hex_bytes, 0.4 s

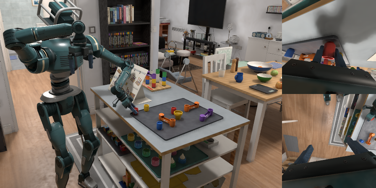R -301 348 1203, 0 100 0, 60 0 80, 110. L -29 748 1525, 64 77 -1, 3 -1 100, 35. Base. Camera 779, 0 38 93, 100 -1 0

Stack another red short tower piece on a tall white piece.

80080080080080080000064B81C6277E18007D6C83800800800
